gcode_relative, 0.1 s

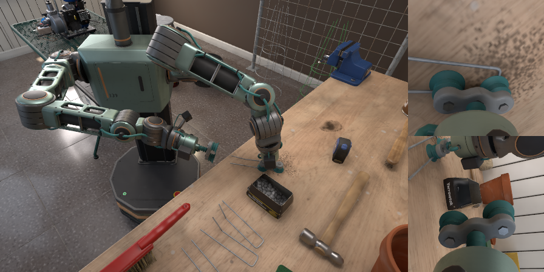R 502 347 94, 29 94 -17, 5 16 99, 40. L 479 527 -5, 4 26 -97, 14 96 26, 40. Camera 976 326 614, -72 -2 -69, -2 100 0

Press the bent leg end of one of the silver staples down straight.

T1 G91 G1 X9.2 Y-4.5 Z1.8 A-0.1 B-0.1 C-2.9 S40.0
T2 G91 G1 X0.2 Y8.0 Z0.1
